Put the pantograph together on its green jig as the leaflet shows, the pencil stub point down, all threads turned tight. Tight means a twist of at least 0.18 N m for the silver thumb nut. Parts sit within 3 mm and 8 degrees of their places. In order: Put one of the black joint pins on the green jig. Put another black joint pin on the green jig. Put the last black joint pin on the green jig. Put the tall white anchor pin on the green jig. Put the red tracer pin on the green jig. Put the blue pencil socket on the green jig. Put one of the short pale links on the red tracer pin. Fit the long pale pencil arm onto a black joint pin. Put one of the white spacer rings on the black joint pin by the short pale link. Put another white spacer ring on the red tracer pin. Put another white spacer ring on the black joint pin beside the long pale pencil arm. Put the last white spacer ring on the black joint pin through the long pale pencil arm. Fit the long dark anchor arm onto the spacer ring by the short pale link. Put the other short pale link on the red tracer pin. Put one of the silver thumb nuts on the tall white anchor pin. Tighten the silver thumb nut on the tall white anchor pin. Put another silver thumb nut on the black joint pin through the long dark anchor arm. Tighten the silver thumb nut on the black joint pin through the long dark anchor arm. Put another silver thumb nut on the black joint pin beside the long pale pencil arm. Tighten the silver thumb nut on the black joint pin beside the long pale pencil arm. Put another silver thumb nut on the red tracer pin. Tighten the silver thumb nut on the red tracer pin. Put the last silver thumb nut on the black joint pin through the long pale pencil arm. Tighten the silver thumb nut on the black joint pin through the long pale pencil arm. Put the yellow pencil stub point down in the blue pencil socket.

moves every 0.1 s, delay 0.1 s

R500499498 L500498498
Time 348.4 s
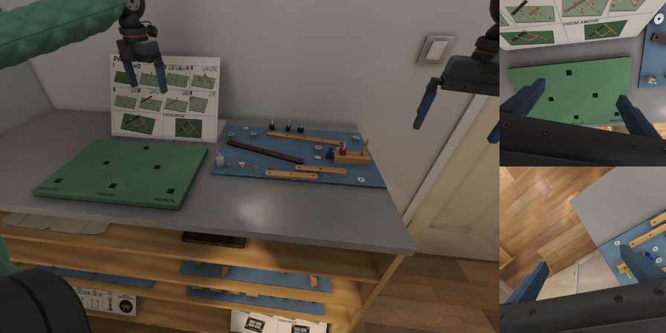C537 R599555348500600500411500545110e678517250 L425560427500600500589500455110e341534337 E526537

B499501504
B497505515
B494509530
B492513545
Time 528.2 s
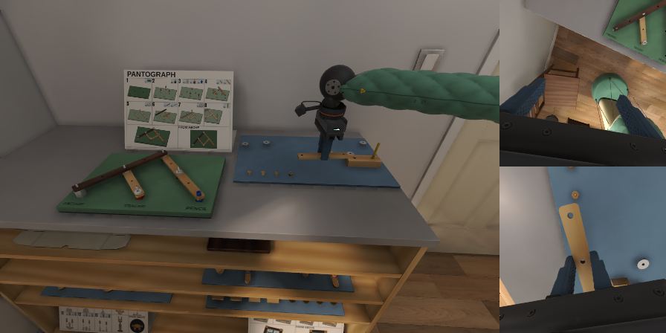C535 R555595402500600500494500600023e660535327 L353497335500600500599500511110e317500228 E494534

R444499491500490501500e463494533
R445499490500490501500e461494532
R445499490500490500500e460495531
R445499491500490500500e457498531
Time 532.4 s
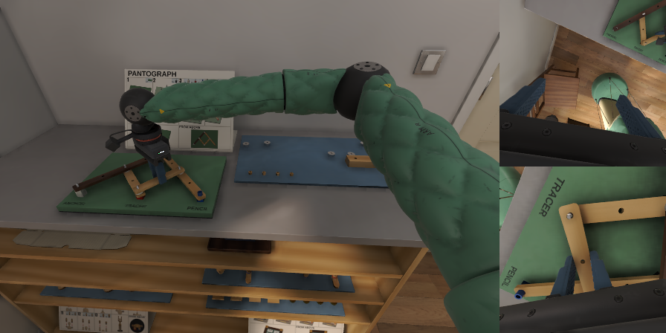C535 R437604385500600500429500570023e562535370 L354497335500600500599500511110e318500228 E494534

hold
R502499499500499500515
hold
R501499499
hold
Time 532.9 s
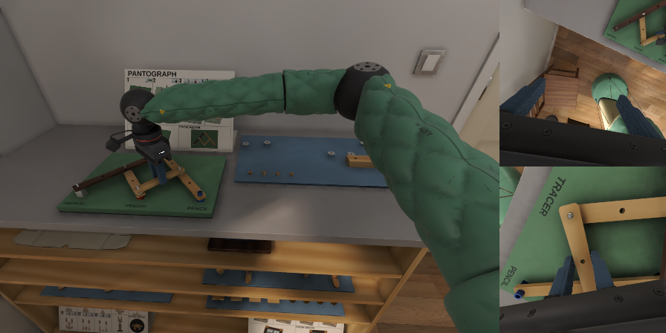C535 R437605385500600500428500569038e562536370 L354497335500600500599500511110e318500228 E494534

hold
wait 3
R502498499
hold
hold
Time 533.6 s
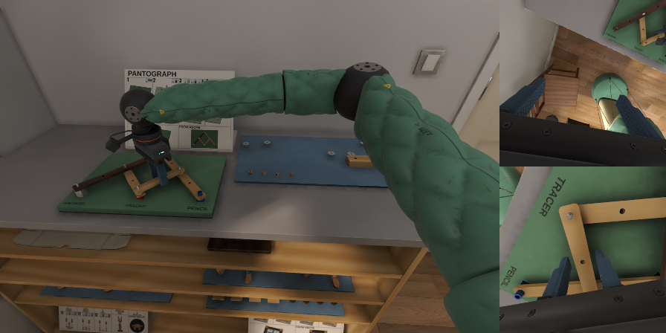C535 R437605385500600500428500569038e562535370 L354497335500600500599500511110e318500228 E494534

hold
R501494499
R502488499
R504480501
R508476505
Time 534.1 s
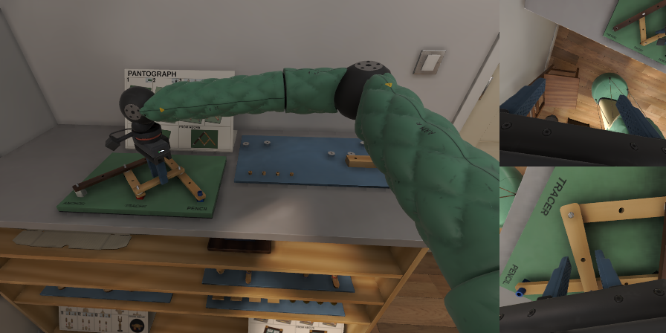C535 R437603385500600500428500569038e563535370 L354497335500600500599500511110e318500228 E494534

R516475512
R524480519500499500500
R534487527500498500500e522499499
R541494532500497500500e526503499
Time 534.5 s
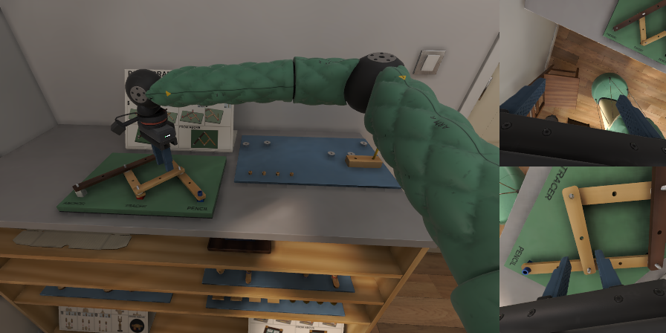C535 R443594390500600500428500569038e568531369 L354497335500600500599500511110e319500228 E494534

R545497536e530504498
R545499535500498500500
R544498535500498500500
R546498536500497500500
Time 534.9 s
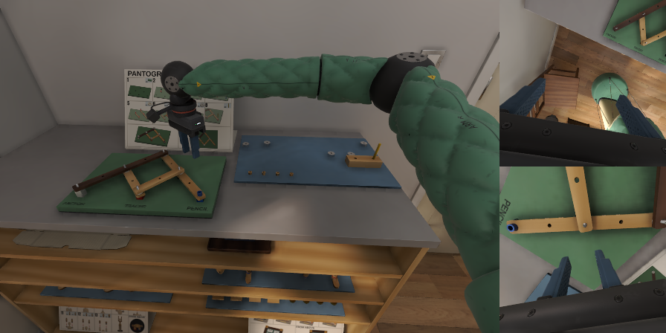C535 R460593404500600500425500567038e581531368 L354497335500600500599500511110e318500228 E494534

R544498535
R545499535500498500500
R545499536500498500500
R544498536500498500500e515505497
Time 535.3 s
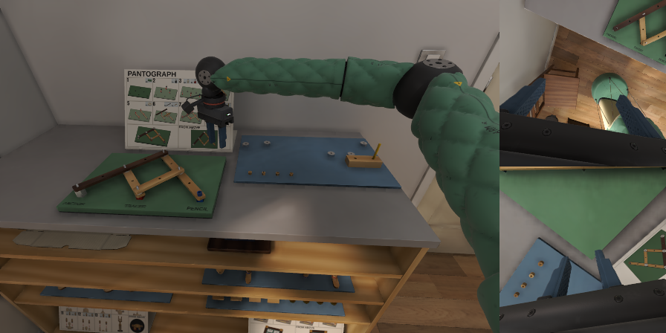C535 R478593419500600499423500564038e594534366 L354497334500600500599500511110e318500228 E494534

R545498536501498500500e513503497
R544498535501497500500
R545499535
R545499536500498499500
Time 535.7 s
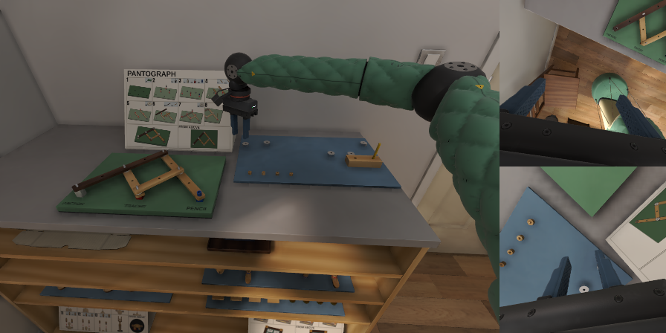C535 R496592434500600500421500561038e603534364 L354497334500600500599500511110e318500228 E494534

R542501533500498499500
R538504530501498500500
R531511524
R522517516500499500500
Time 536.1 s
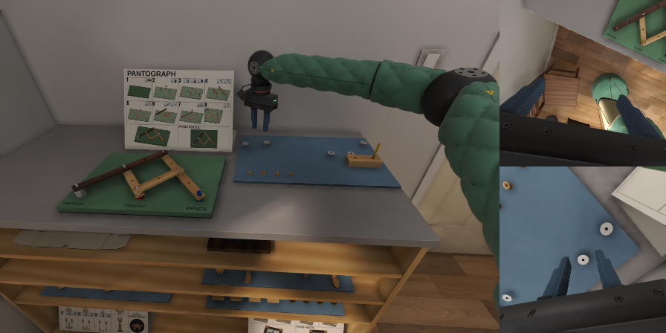C535 R513594448500600499419500559038e607537362 L354497334500600500599500511110e318500228 E494534

R512522508
R505522503
R501517500
R501511499
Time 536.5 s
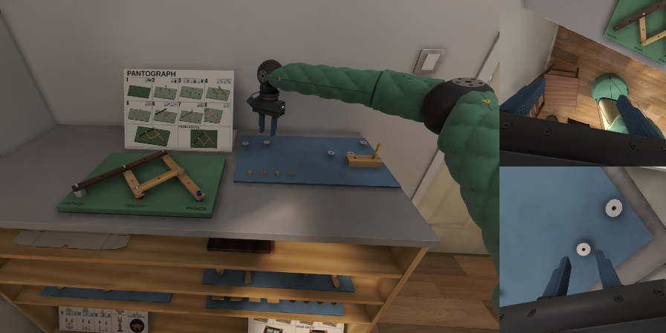C535 R519603453500600499419501558038e608543362 L354497334500600500599500511110e317500228 E494534

R501505499e492502503
Re493500502
hold
hold
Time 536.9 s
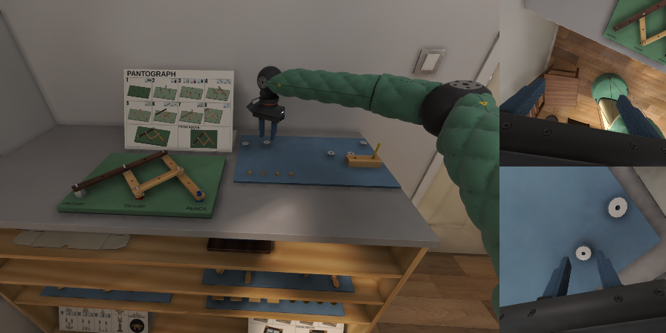C535 R519606453500600499419500558038e608542362 L354497334500600500599500511110e317500228 E494534

hold
hold
R501502499
R501505499500499500500
R501510499
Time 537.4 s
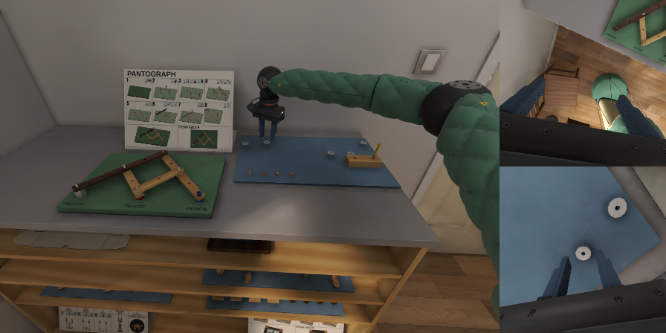C535 R519606453500600499419500558038e608543362 L354497334500600500599500511110e317500228 E494534

R501512499
R501512499
R501508499
hold
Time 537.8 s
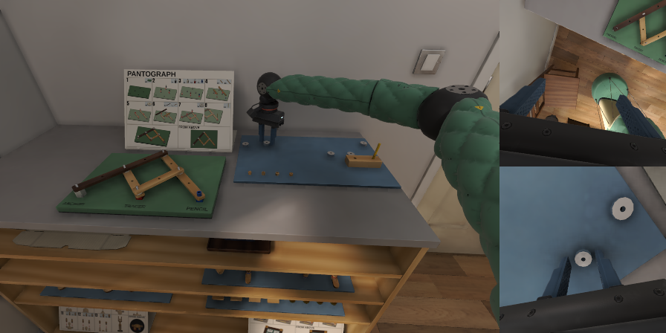C535 R519612453500600499418501558038e608546363 L354497334500600500599500511110e317500228 E494534

R501500499
hold
hold
R501499499500499500462
hold
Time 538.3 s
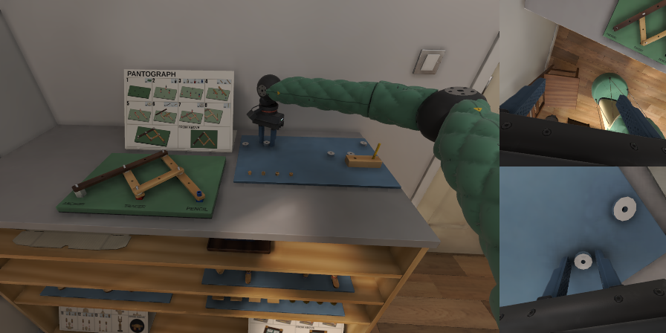C535 R519612453500600499418501558038e608546363 L354497334500600500599500511110e317500228 E494534

hold
hold
hold
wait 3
R501493499
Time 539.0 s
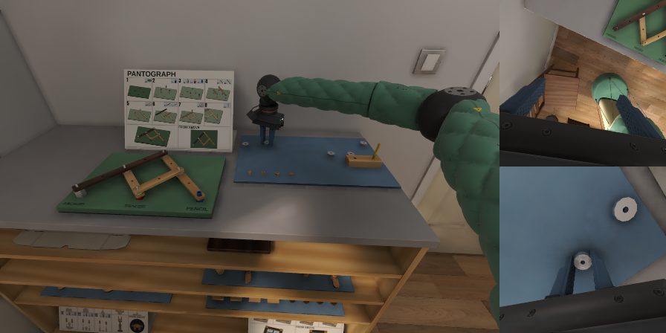C535 R519613453500600499418501557025e608546363 L354497334500600500599500511110e317500228 E494534

R501487499
R501477499
R500469498501499500500
R494464495500497500500
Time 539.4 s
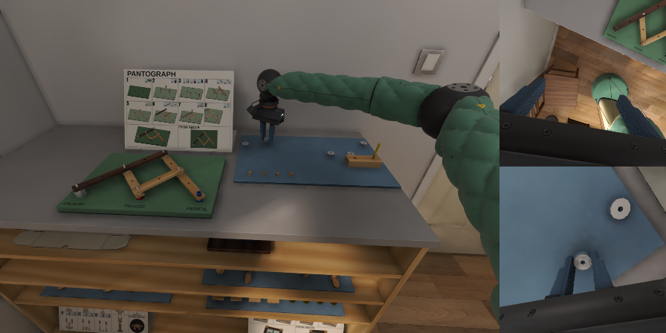C535 R519607453500600499418501557025e608544363 L354497334500600500599500511110e317500227 E494534

R486465491500495500500
R474475485500491500500
R465484479500487500500
R456493474500484500500
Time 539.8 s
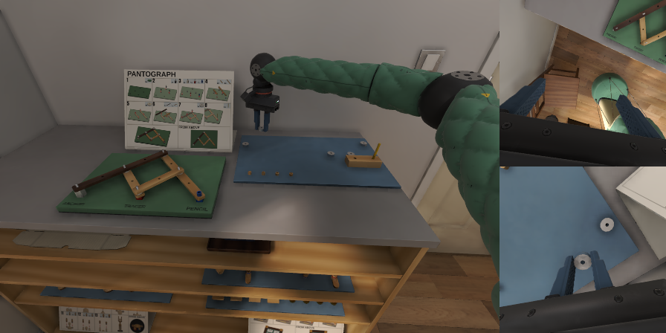C535 R511595449500600500413500549025e606538363 L354497334500600500599500511110e317500228 E494534

R452497471500482500500e470499509
R449499470500481501500
R449498470500481501500
R450498470500482501500
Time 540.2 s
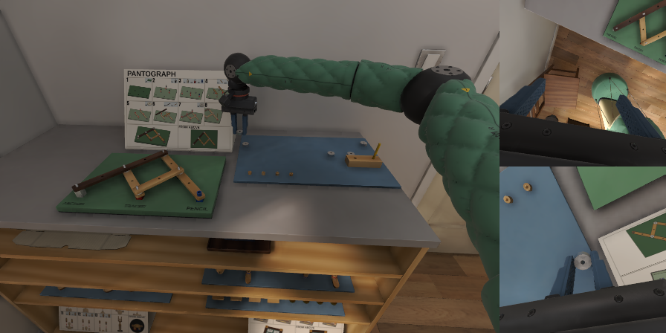C535 R491594438500600500403500525025e597536365 L354497334500600500599500511110e318500228 E494534

R449498469500481500500
R450499471500481500500
R449499470500481500500e458502507
R449499470500481501500e457501506
